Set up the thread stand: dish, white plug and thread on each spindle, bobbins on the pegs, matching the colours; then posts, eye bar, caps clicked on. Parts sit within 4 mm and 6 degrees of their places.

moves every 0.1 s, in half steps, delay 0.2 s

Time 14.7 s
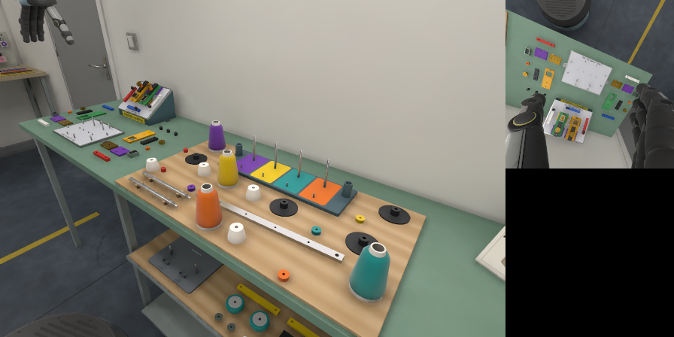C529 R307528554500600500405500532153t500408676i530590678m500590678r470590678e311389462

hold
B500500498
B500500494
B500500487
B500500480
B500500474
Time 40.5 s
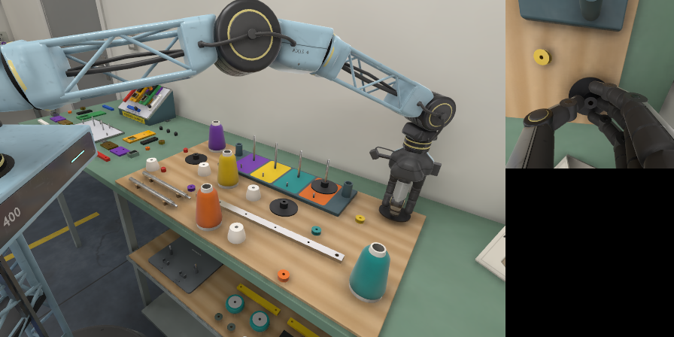C529 R604617414501600500557500582019t500479675i530507677m500521678r470507677e496513392

R465402524500498500500
R452412532500496500500
R437428546
R427444552498496501500
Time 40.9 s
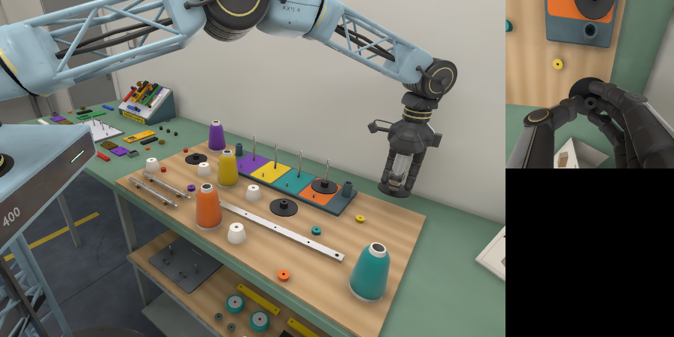C529 R599599417501600500556499583019t500479675i530507677m500521678r470507677e491497395

R420462557498494501500
R415476557501494502500
R413488561501494502500e442442536
R413494561501494502500e441450538
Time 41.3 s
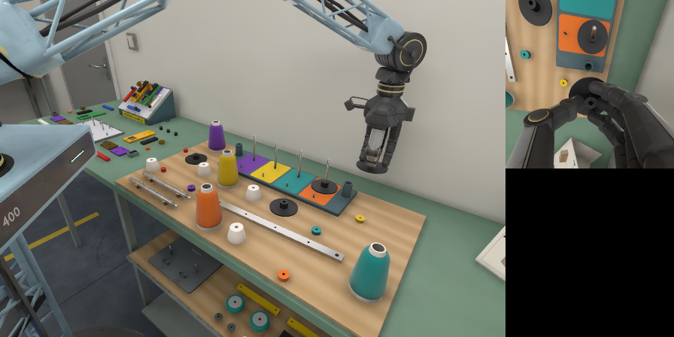C529 R584588428502600500553499585019t500479675i530507677m500521678r470507677e480478402

R412498564501494502500
R413498561500494500500
R412498559
R411500562500494500500
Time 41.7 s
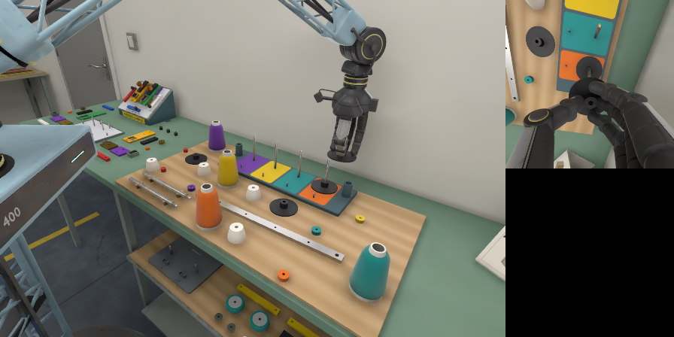C529 R566587441501600501550498587019t500479675i530507677m500521678r470507677e468467409

R416504559501494502500
R424506552
R444510539501498502500
R462512526
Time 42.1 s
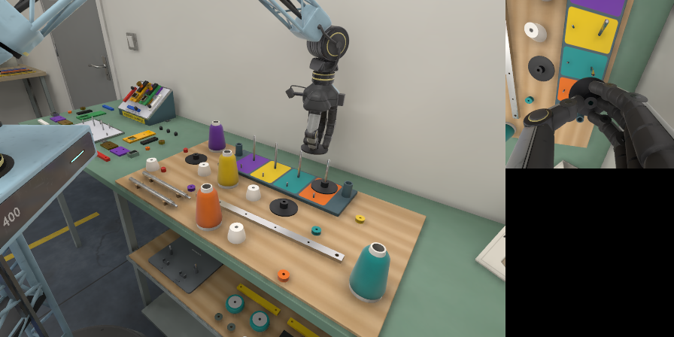C529 R548588453502600501546498589019t500479675i530507677m500521678r470507677e457459414

R483510511500498500500
hold
hold
R502498499501500502500
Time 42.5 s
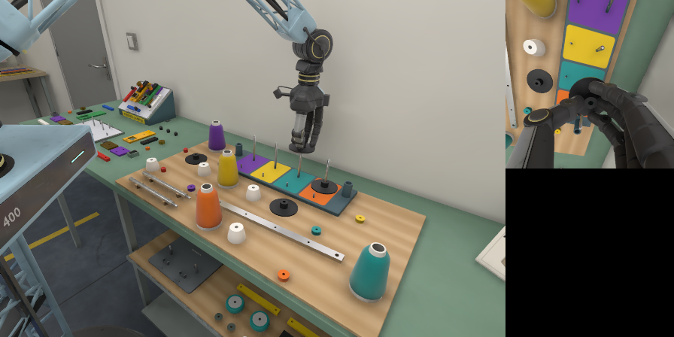C529 R541590458502600501545498589019t500479675i530507677m500521678r470507677e453457417

Rt500504499m500492497
hold
R500502500
R499512498503500498500
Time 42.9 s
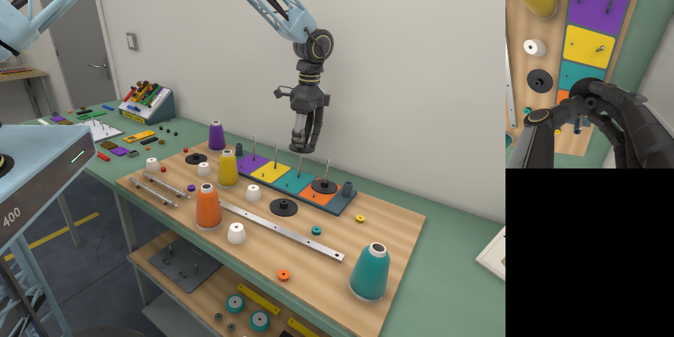C529 R541590458501600502545498589019t500479675i530507677m500521678r470507677e453457416

R498522497505500497500
R498532497
R499540498502498499500e509518511
R500562500
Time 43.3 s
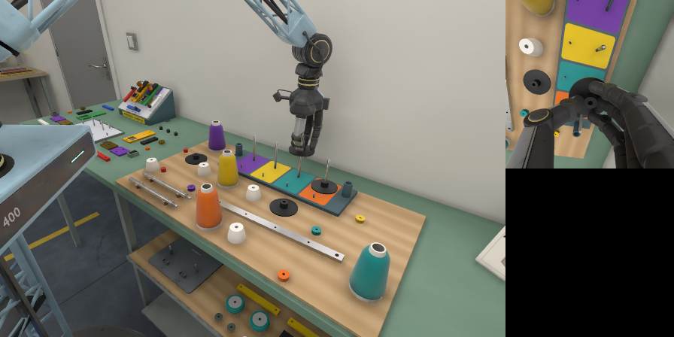C529 R541593458502600504545495589019t500479675i530507677m500521678r470507677e454457416

R500580500
R500584500
R500576500t500504499m500494498
R499554498t500501500m500498500
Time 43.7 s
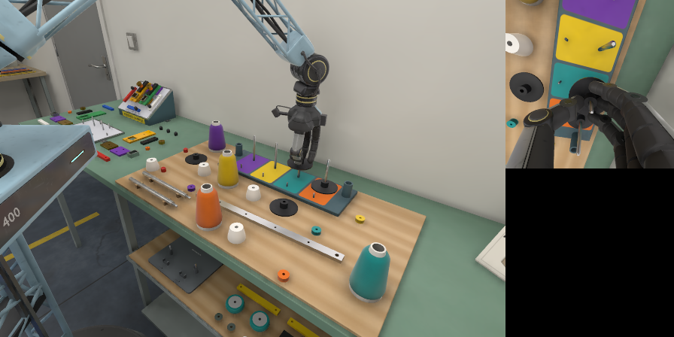C529 R541606458502600504544495590019t500479675i530507677m500521678r470507677e457463418

R501534497t500499500m500501500
R499516498i500501500r500501500
Rt500499500i500502500m500501500r500502500
Rt500499500
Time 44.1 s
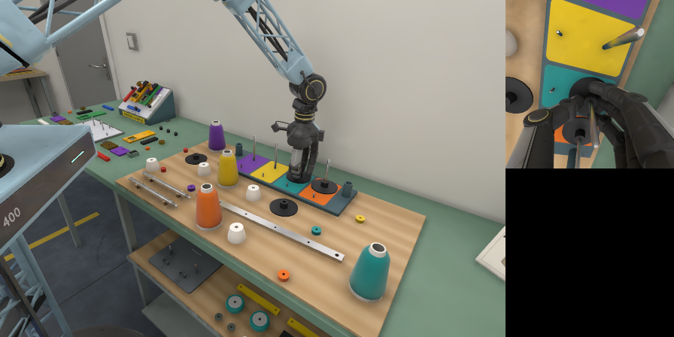C529 R541617458502600504544495590022t500478676i530507677m500522679r470507677e461470420

Rt500496500i500504500m500503500r500504500
Rt500491500i500510501m500506500r500510501
Rt500489500i500514501r500514501
Rt500490500i500513501r500513501
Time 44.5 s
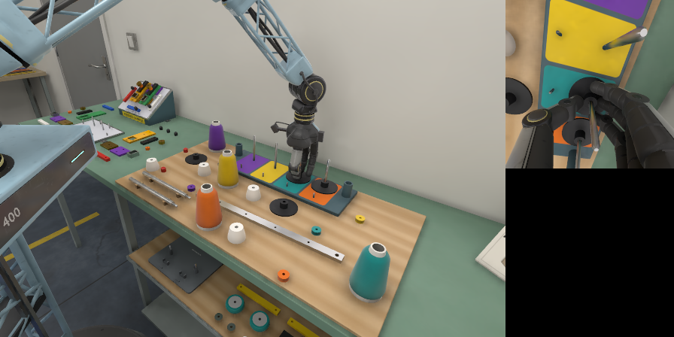C529 R541617458502600504544495590025t500476675i530510677m500524678r470511677e462470420

Rt500492501i500509501m500500499
R502496499t500493500i500506500m500500499r500506500
R502474499
R500446500t500499500
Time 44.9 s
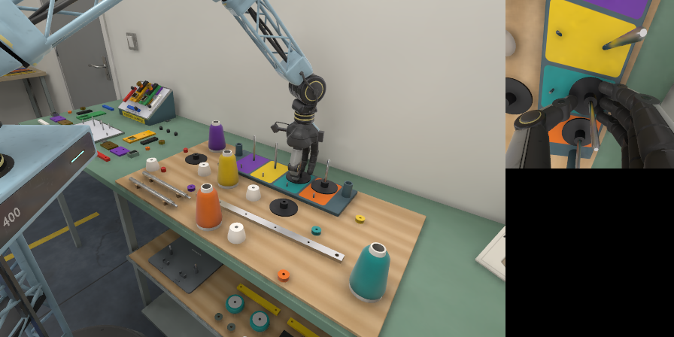C529 R541617458502600504544495590039t500466675i530524678m500528678r470525678e462470420

R498416501t500504500e469454488
R498402497t500506500e466448486
R494404487t500506500e466444479
R487420468m500499500e469446472
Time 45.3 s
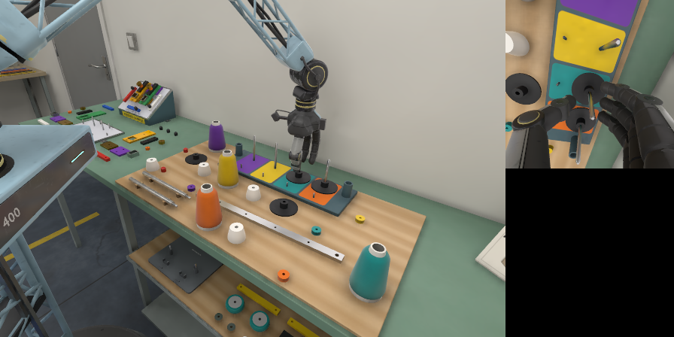C529 R541605458503600505544494590040t500465675i530527678m500528678r470527678e458464419

R475460445498500501500
R470500425497500502500
R464530412495500503500
R465542409
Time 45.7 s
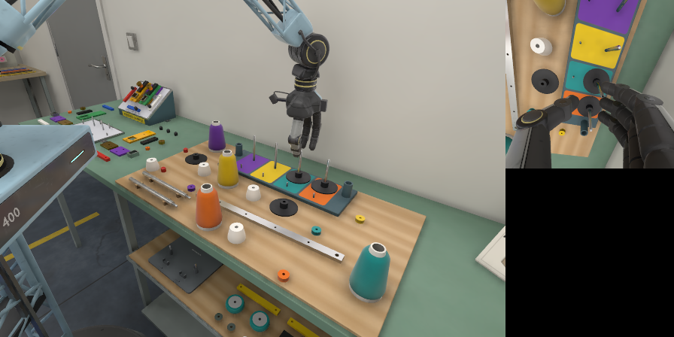C529 R538592450503600504544495590035t500469675i530527678m500527678r470527678e452453413

R463546410497500502500
R464552414497500502500
R468560426497500502500
R475562440497500502500e521516496
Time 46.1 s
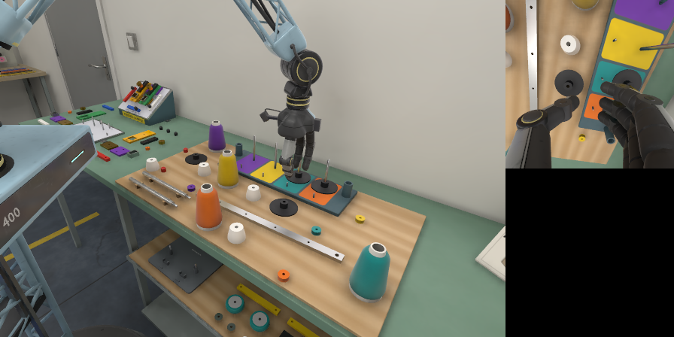C529 R530600431501600502544498590035t500470675i530527678m500527678r470527678e452449407

R484556463
R492544484
R500524496
hold
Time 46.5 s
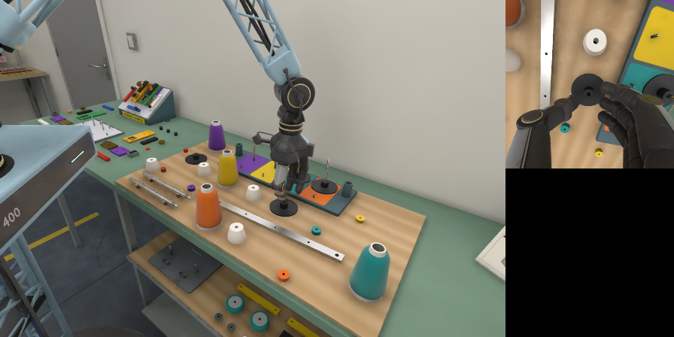C529 R526612421500600500544499590035t500470675i530527678m500527678r470527678e456451404

hold
hold
R499514498t500502500i500497500m500498500r500497500
R497528499t500504500i500496500m500496500r500496500
